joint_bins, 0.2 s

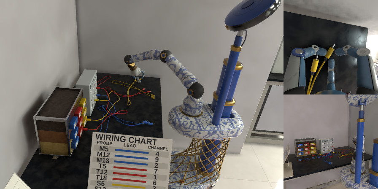R joints 61 59 30 61 125 -84 11, 360 -496 6, -47 -24 -85, -75 62 24, 26, tips 0 -21 132, 19 11 132, -17 11 131. Torso joints 468. Base. Camera 710 1411 990, -17 -85 -50, -99 15 7

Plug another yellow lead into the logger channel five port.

133 118 130 152 118 147 116 51 128 128 128 128 128 128 128 127 129 128 128 128 128
